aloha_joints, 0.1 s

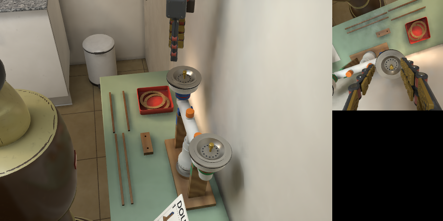R joints -14 2 27 94 0 57 32, 546 132 439, 0 -1 -100, 30 95 -1, 59. Torso joints 419. Camera 351 -675 1011, 15 69 -71, 98 -19 2
[-0.253, 0.043, 0.468, 1.633, -0.008, 0.991, 0.559, 0.45, 0.419]

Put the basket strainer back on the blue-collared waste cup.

[-0.271, -0.048, 0.458, 1.702, -0.004, 1.036, 0.576, 0.68, 0.419]
